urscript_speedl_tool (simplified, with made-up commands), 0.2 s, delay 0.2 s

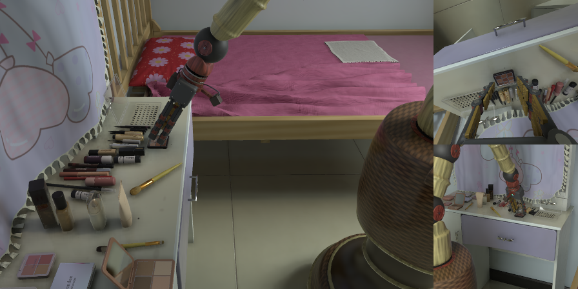R -149 562 828, -49 87 1, -20 -10 -97, 54. Camera 607, 0 59 80, 100 0 0

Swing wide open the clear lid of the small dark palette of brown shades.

speedl(in_tool([-0.024, 0.006, -0.005, 0.08, 0.43, 0.01]), a=5)
rq_move(166)
